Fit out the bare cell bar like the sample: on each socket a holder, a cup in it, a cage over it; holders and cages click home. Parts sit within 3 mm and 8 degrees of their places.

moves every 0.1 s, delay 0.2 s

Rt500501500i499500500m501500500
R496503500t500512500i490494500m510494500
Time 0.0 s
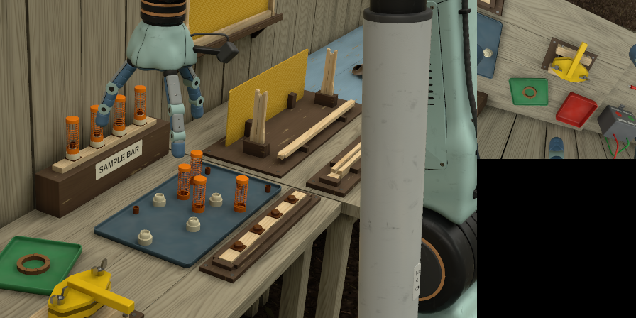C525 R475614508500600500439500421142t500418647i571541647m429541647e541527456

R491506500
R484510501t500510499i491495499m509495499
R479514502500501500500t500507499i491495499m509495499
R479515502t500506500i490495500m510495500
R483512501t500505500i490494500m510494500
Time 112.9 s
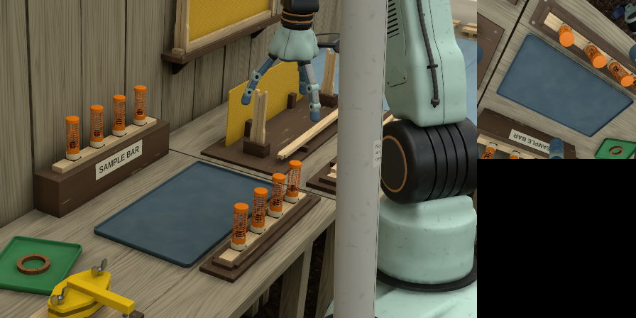C525 R532642613500600500456500410142t500418646i571541647m429541647e554534541

hold
hold
hold
hold
hold
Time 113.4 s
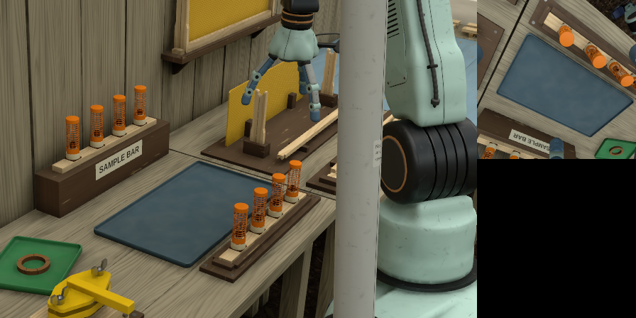C525 R532642613500600500456500410142t500418646i571541647m429541647e554534541

done
